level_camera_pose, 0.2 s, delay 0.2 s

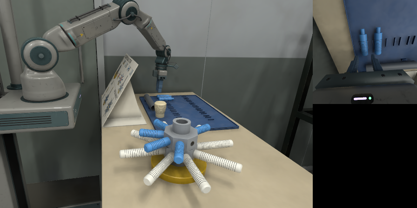R 27 325 1200, -7 100 -2, 22 -1 -98, 38. Base. Camera 391, 1 33 94, 100 -4 0
R507581550493600498522499402038 B500500500

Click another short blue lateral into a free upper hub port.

R506590550492600498522500402038
